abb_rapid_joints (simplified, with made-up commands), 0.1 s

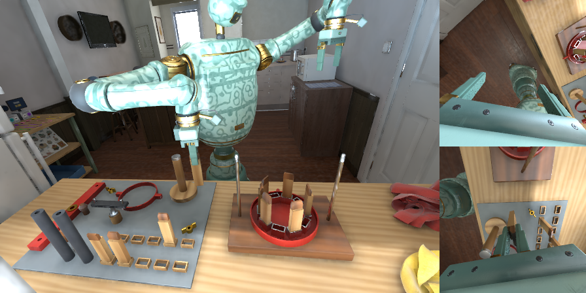R joints 78 81 -75 131 -130 110 -42, 335 -345 228, -1 -1 -100, 84 -55 0, 13. L joints 138 53 -109 111 158 -118 95, 398 255 427, 0 0 -100, 0 -100 0, 110. Torso joints 376. Base. Camera 819 -569 543, -74 49 -47, 59 80 -9
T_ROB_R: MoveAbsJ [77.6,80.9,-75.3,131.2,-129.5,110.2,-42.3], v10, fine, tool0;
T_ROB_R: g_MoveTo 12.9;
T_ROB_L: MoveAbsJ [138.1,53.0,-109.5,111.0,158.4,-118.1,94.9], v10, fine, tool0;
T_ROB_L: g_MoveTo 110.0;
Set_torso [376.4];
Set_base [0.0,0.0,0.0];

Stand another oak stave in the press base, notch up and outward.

T_ROB_R: MoveAbsJ [85.6,68.2,-78.8,127.5,-130.2,116.2,-38.9], v600, fine, tool0;
T_ROB_R: g_MoveTo 0.0;
T_ROB_L: MoveAbsJ [137.9,53.1,-109.4,111.0,158.2,-118.0,94.9], v10, fine, tool0;
Set_base [-0.1,0.0,0.0];
